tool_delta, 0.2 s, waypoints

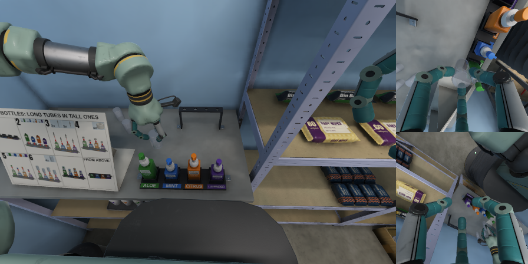R 227 131 117, 0 100 0, -100 0 -5, 45, tips 0 -31 147, 26 15 146, -26 15 146. L -148 404 334, 0 100 1, 75 1 -66, 32, tips 0 24 145, 21 -12 146, -20 -12 146. Base. Camera 1446, 0 76 65, 100 0 0

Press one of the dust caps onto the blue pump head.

R500501500500500500501i500500500m500500500 L488564463500499500486t500481491i475514486m526515484 B500500501
